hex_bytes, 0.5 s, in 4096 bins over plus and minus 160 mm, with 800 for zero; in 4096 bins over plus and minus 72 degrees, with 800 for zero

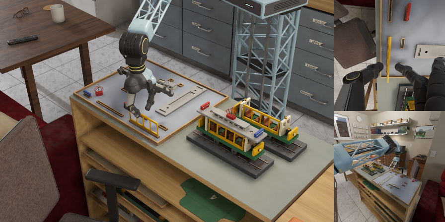R -112 992 1441, 5 100 5, 69 -7 72, 30, tips 0 -28 176, 30 119 162, 0 25 178, -30 125 157. Camera 1957, -1 57 82, 100 2 0

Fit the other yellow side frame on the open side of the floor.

806800860800800800DAC8008358018008008008007BB7FF800800800
